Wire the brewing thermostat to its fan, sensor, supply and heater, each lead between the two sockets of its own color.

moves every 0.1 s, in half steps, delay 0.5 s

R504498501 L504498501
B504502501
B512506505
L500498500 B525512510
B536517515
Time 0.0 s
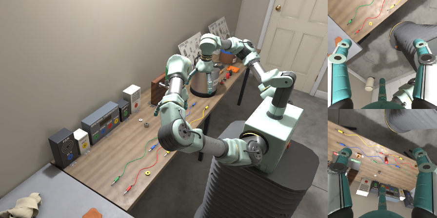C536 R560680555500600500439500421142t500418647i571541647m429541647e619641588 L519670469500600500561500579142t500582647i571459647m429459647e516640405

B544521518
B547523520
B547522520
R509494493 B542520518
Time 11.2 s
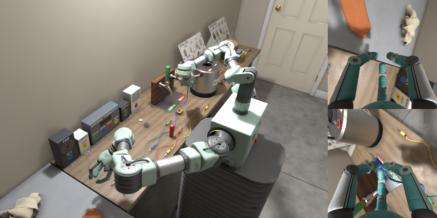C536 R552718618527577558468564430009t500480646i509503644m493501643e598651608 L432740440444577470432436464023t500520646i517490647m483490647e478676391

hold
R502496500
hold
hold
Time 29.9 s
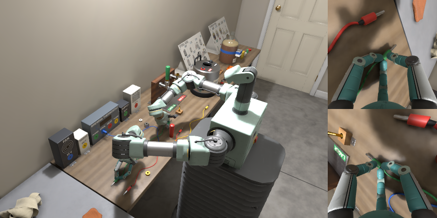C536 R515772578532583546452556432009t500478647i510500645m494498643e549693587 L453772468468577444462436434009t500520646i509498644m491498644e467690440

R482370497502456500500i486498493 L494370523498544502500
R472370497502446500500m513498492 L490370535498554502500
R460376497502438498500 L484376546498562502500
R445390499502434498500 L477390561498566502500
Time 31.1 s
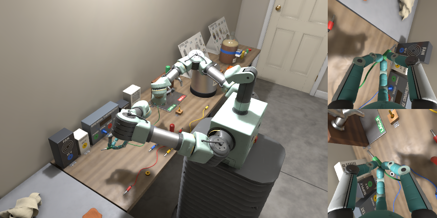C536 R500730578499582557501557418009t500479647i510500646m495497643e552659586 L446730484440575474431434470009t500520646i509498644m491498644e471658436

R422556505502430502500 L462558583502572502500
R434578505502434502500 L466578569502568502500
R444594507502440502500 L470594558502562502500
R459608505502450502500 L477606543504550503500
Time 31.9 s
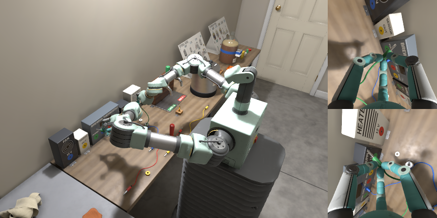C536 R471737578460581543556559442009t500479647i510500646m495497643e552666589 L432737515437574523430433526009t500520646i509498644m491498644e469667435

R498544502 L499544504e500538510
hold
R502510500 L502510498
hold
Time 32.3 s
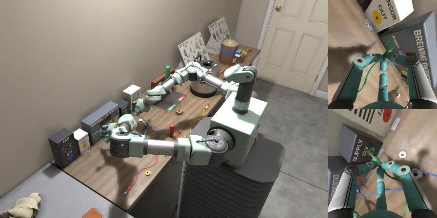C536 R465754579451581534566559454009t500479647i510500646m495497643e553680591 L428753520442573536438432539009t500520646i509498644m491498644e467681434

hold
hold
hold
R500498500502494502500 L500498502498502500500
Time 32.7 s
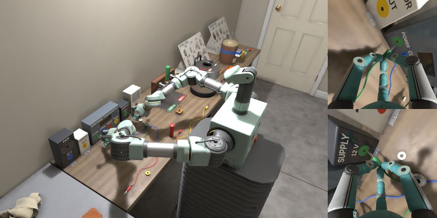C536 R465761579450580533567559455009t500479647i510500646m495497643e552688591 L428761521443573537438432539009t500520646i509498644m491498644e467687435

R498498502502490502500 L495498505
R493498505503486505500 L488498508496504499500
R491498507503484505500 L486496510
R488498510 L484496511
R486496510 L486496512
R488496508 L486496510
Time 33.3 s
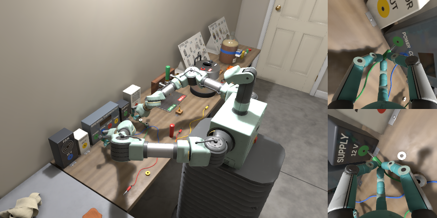C536 R465761579450580533567560455009t500479647i510500646m495497643e552688591 L428761521443573537438432539009t500520646i509498644m491498644e467688435

R491496507 L491498507
hold
hold
hold
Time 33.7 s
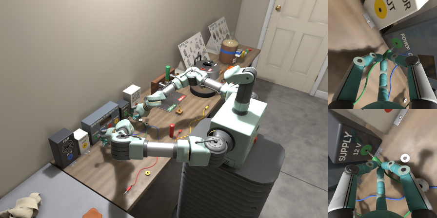C536 R463762580446579530569562462009t500479647i510500646m495497643e553689592 L426762522444574537438433542009t500520646i509498644m491498644e467687437

R497496504
hold
hold
hold
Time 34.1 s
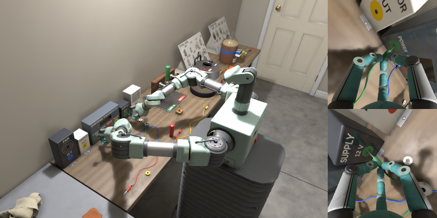C536 R461762581446579529569562463008t500479647i509501646m494498643e553690592 L424761524444574537439433542009t500520646i509498644m491498644e467688439

L502496500
hold
hold
R504494503
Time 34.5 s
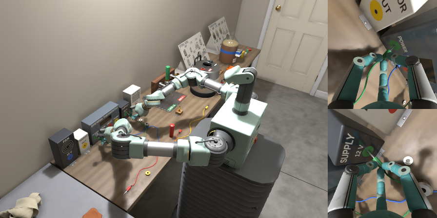C536 R461762581446579529569562463008t500479647i509502646m494499643e553690592 L424762524444574537439433542009t500520646i509498644m491498644e467688439

R508494499
R511494496
R513496492
R512498492
R505500495 L502496498
R498498500
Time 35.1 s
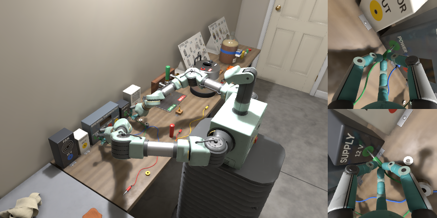C536 R461762581446579529569562463008t500479647i509502646m494499643e553690592 L423761524444574537439433542009t500520646i509498644m491498644e467688439

R491500503
R489498506
R491498507
hold
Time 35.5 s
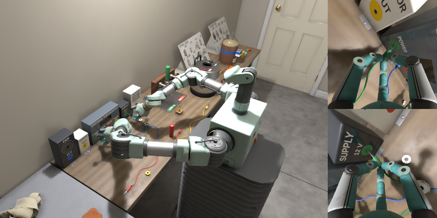C536 R462762580445578530569562463008t500479647i509501646m494498643e554689593 L423761524444574537439433542009t500520646i509498644m491498644e467688439

hold
hold
hold
hold
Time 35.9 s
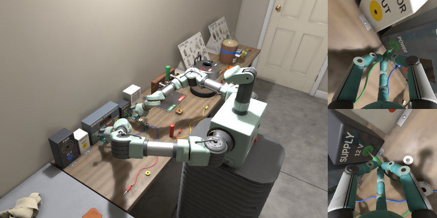C536 R461762581446579530569562463008t500479647i509501646m494498643e553690592 L423761524444574537439433542009t500520646i509498644m491498644e467688439

hold
hold
R504496499
R509496495
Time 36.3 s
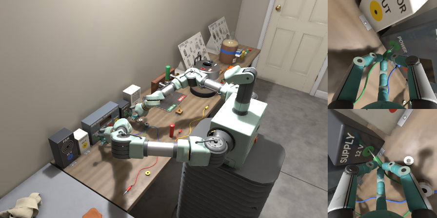C536 R461762581446579530569562462008t500479647i509502646m494498643e553690592 L423761524444574537439433542009t500520646i509498644m491498644e467688439

R512496492
R514494490
R510494491
R505492493
R496494497
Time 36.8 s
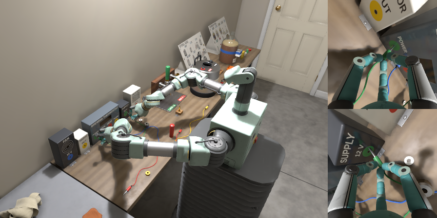C536 R461762581446579530569562462008t500479647i508502646m494498643e553690592 L423761524444574537439433542009t500520646i509498644m491498644e467688439

R491494503
R489496506
R491496507
hold
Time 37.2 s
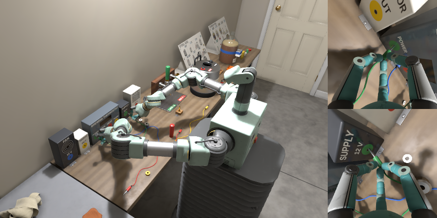C536 R462762580446578530569562463008t500479647i509502646m494497643e553690592 L423761524444574537439433542009t500520646i509498644m491498644e467688439

hold
hold
L502498500
hold
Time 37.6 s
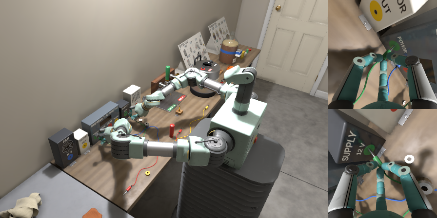C536 R461761580446578530569562463008t500479647i509502646m494498643e553690592 L423761524444574537439433542009t500520646i509498644m491498644e467688439

hold
hold
hold
hold
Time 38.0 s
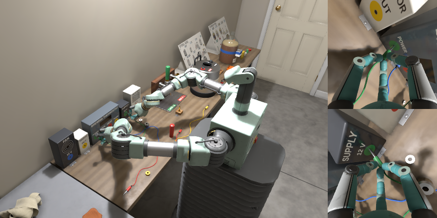C536 R460761580446579529569562462008t500479647i508502646m494498643e552690591 L423761524444574537439433542009t500520646i509498644m491498644e467688439

hold
hold
hold
hold
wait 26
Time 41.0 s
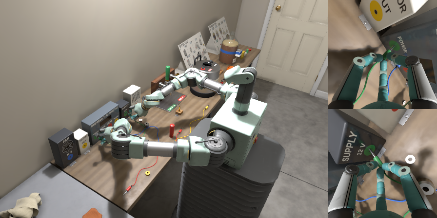C536 R460761580446579529569562462008t500479647i508503646m493498643e552690591 L423762524444574537439433542009t500520646i509498644m491498644e467688439

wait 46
R504496501
R508496499500498500500
R510496500499492496500
R514496500497482491500e510490510
R513496504496474487500
R513496508494468485500
R509496510494470485500
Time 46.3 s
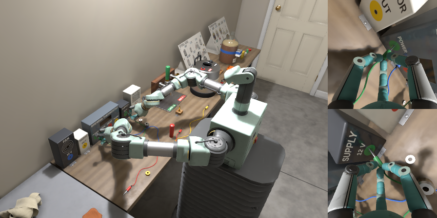C536 R460761580446579529569562463008t500479647i508502646m493498643e552690591 L423762524444574537439433542009t500520646i509498644m491498644e467688439

R507496507494474489500
hold
hold
hold
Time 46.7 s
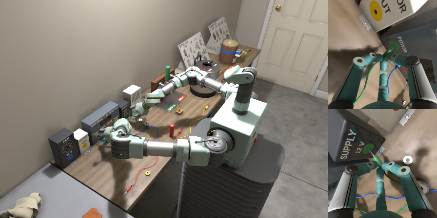C536 R462761580447581525574559467008t500479647i509502646m494497643e554688593 L423762524444574537439433542009t500520646i509498644m491498644e467688439

hold
hold
hold
hold
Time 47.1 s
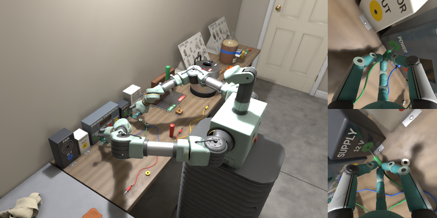C536 R463761581450585514582552477008t500479647i509502646m494497643e556687594 L423762524444574537439433542009t500520646i509498644m491498644e467688439

hold
hold
R502496498
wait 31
R502496500
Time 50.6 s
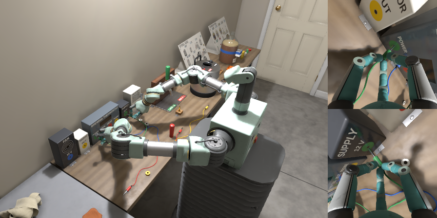C536 R463761581450585514582552477008t500479647i509502645m494497643e556687595 L423762524444574537439433542009t500520646i509498644m491498644e467688439

hold
R499496504500500498500
R495496505
R493496507
R493496505
R493498505
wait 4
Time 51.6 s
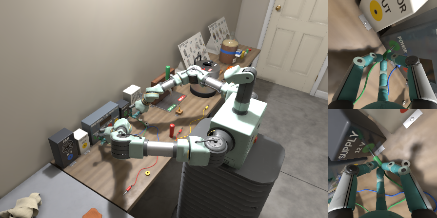C536 R462761582450586514583552477008t500479647i509502645m494497643e555687594 L423762524444574537439433542009t500520646i509498644m491498644e467688439

R500498500
R496498501
R491498503
R489498504
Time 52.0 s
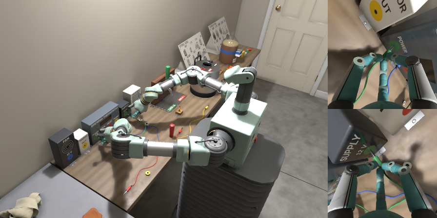C536 R460761583450586514583552477008t500479647i509502645m494497643e554688593 L423762524444574537439433542009t500520646i509498644m491498644e467688439

R491498505
R491496507
hold
hold
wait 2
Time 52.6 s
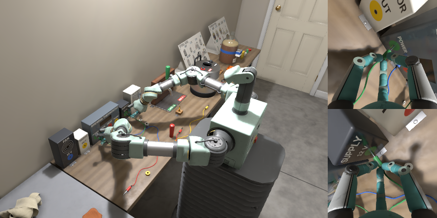C536 R459761583451586514583551477008t500479647i508502646m494497643e554688592 L423761524444574537439433542009t500520646i509498644m491498644e467688439

hold
hold
R502496500t500501500i511508501m486512503
R504498499i513510501m484514504
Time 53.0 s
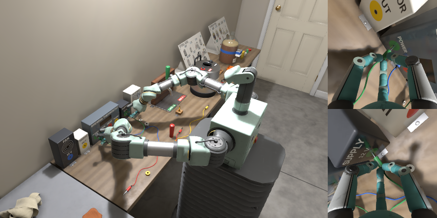C536 R458761584451586514583551477008t500479647i508503646m493498644e553688592 L423761524444574537439433542009t500520646i509498644m491498644e467688439

R505498497500502502500i515510501m483516504
R507498495501504504500i506504501m488513502
R507500497504514511500i500500501m499503500
R505500497507524517500i497498500m505498500
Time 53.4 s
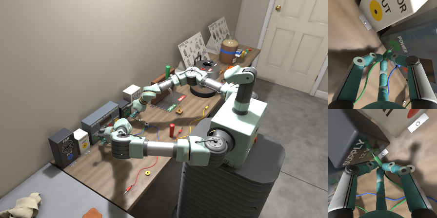C536 R458761584451586514583551477008t500479647i508503645m493498643e553688592 L423762524444574537439433542009t500520646i509498644m491498644e467688439

R505502497510534524500m506495500
R503500496512538526500
R501498496512534526500i499499500
R499496496508528522500
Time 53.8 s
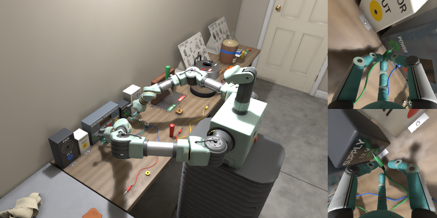C536 R458761584450585514582552477031t500480647i521512646m477513647e553688592 L423762524444574537439433542009t500520646i509498644m491498644e467688439

R500498498506518515500
hold
hold
hold
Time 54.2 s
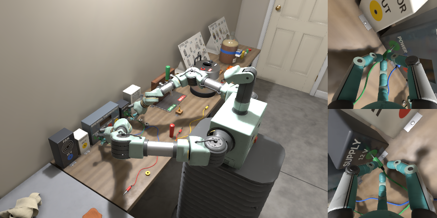C536 R458762584445579526572561468026t500480647i518511646m482511647e553690592 L423761524444574537439433542009t500520646i509498644m491498644e467688439

R502496498
hold
hold
hold
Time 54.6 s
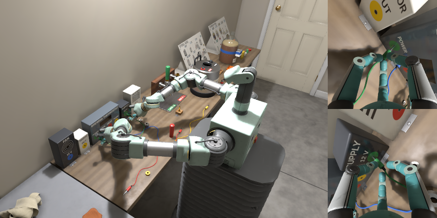C536 R458761584441572536562569462024t500480647i517510647m482510647e552692590 L423762524444574537439433542009t500520646i509498644m491498644e467688439

Ri483490494m518490493
Ri480489490m520488489
Ri481489489m519489489
Ri479490485m519490487
Ri478491484m521491484
Ri479493485m521493485
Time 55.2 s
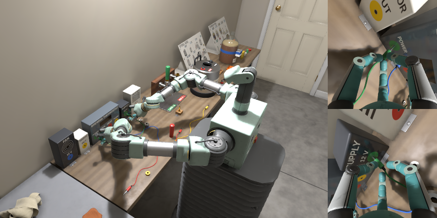C536 R458761584441572537561569462024t500480647i517510647m482510647e552692590 L423762524444574537439433542009t500520646i509498644m491498644e467688439

hold
hold
hold
R499494504 L500496502
